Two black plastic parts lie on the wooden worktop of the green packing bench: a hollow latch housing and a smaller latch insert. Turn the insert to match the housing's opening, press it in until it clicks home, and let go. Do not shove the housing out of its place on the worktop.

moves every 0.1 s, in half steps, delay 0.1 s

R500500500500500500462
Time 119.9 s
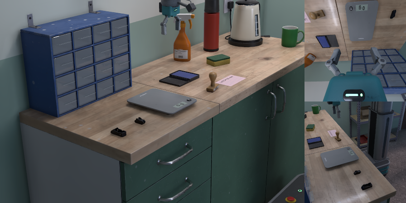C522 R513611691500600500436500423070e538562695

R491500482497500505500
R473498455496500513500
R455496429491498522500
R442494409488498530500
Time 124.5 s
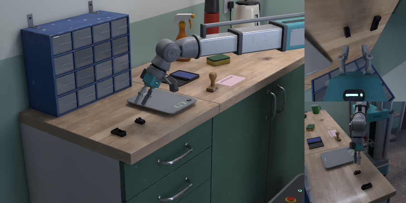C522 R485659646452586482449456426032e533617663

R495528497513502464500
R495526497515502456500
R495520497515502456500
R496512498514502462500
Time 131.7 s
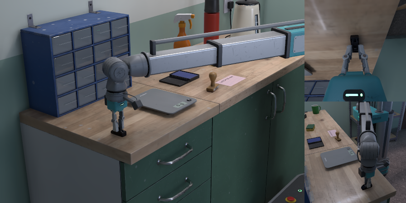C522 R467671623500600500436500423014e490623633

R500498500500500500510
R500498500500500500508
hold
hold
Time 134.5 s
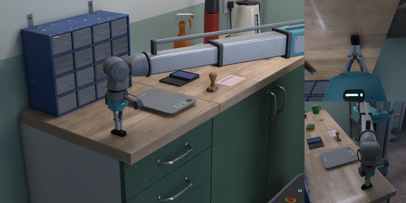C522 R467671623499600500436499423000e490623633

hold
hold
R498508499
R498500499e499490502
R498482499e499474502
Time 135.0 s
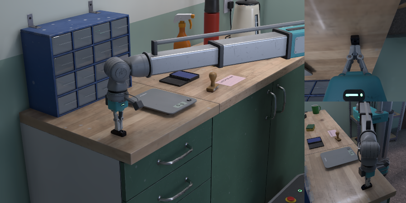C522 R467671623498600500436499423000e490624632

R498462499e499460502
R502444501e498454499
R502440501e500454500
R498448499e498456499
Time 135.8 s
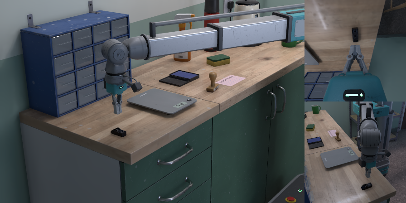C522 R467657623500600500436500423000e490608633

hold
R500500500
R500500500500500500532
hold
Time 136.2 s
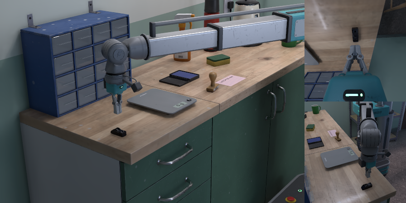C522 R467657623500600500436500423000e490608633

hold
hold
hold
hold
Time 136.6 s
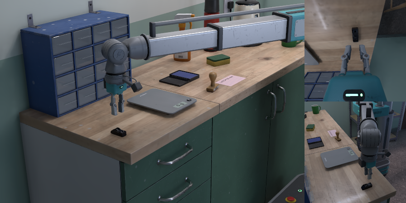C522 R467657623500600500436500423024e490608633

hold
hold
hold
hold
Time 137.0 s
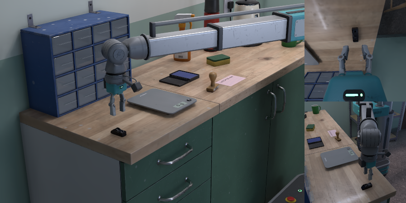C522 R467657623500600500436500423032e490608633

hold
hold
hold
hold
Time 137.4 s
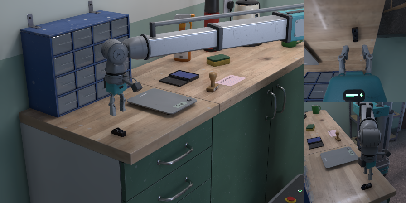C522 R467657623500600500436500423032e490608633

done
